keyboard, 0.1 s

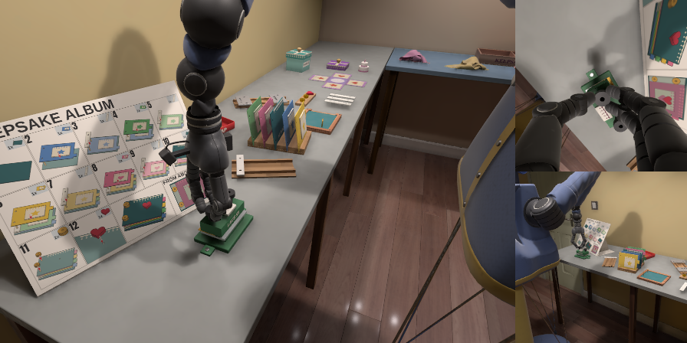R -89 416 520, 0 100 0, -51 0 86, 15, tips 0 -21 176, 15 17 177, -15 18 177. Base. Camera 509, 1 54 84, 100 -1 0

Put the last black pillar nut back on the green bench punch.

> e11 x15 thumb 0 2 -1 index 0 -1 -1 middle 0 -1 -1
